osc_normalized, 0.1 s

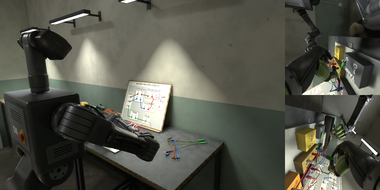R 485 197 141, 83 35 -43, -34 94 10, 3, tips 17 32 106, 19 54 108, 7 45 63, -10 43 56, -22 41 51. L 447 329 97, 58 -41 -70, 49 86 -10, 13, tips 17 -27 108, 17 -67 108, 6 -43 74, -10 -40 65, -21 -39 59. Base. Camera -227 -735 564, 72 67 -21, 68 -74 -4

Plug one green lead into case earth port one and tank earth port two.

[0.000, 0.000, 0.000, 0.000, 0.000, 0.000, 1.00, 0.000, 0.000, 0.000, 0.000, 0.000, 0.000, 0.000, 0.000, 0.000, 0.000, 0.000, 0.000, 0.000, 0.000, 0.000, 0.007, -0.003, -0.001, 0.064, 0.085, -0.014, 0.75, 0.000, 0.000, 0.000, -0.001, 0.002, 0.007, 0.000, 0.000, 0.000, 0.000, 0.000, 0.000, 0.000, 0.000, 0.000, 0.000, 0.000, 0.000]
